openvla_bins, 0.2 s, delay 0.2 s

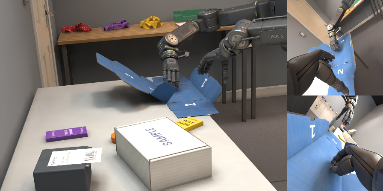R 120 -31 1624, 0 100 5, 8 5 -100, 6, tips 13 31 104, 17 49 105, 3 49 105, -10 50 102, -23 51 92. L 236 -63 1387, -6 90 44, 57 39 -72, 81, tips 13 11 103, 18 -89 104, 3 -90 105, -11 -90 102, -23 -86 87. Base. Camera 1270, -7 -95 -29

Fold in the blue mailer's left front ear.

128 128 128 128 128 128 75 128 128 128 128 128 128 128 128 128 128 128 128 128 128 128 150 149 134 129 133 131 255 128 128 128 128 128 128 128 128 128 128 128 128 128 128 128 128 128 128
